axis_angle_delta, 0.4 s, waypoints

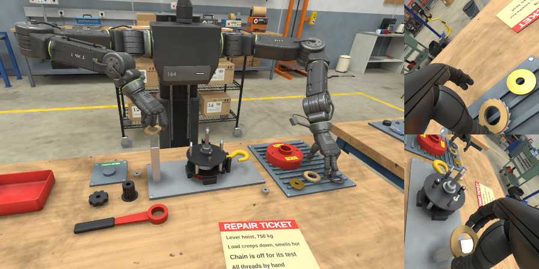R 433 -159 177, 0 -1 -100, 64 76 -1, 45, tips 13 5 105, 20 63 105, 6 64 105, -8 35 48, -18 34 43. L 578 342 65, 1 0 -100, -100 0 -1, 76, tips 13 5 104, 20 -84 105, 6 -84 105, -9 -33 56, -18 -33 50. Base. Camera 1068 -187 508, -84 24 -49, 25 97 4

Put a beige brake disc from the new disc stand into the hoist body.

right position: 1.7 10.9 3.0; rotation: 0.93 -0.37 0.04 0.5; gripper: 3.0; thumb: 0.1 1.4 -0.1; index: -0.1 -0.7 -0.1; middle: 0.0 -0.6 -0.1; ring: 0.0 0.0 0.0; little: 0.0 0.0 0.0
left position: 0.0 0.0 0.0; rotation: 0.12 0.94 -0.32 0.6; thumb: 0.0 0.0 0.0; index: 0.0 0.0 0.0; middle: 0.0 0.0 0.0; ring: 0.0 0.0 0.0; little: 0.0 0.0 0.0
base: 0.0 0.0 0.0
